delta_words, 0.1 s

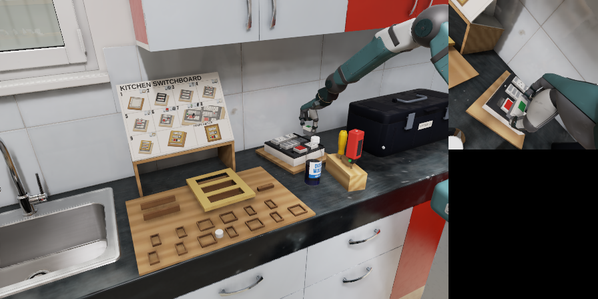R 325 454 1153, 2 100 4, -47 -2 88, 27, tips 15 17 124, 15 73 125, 6 45 64. Base. Camera 652, -2 42 91, 100 6 0

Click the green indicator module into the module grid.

R right 0 close 16t501506499i500493499m500500500 B483500500
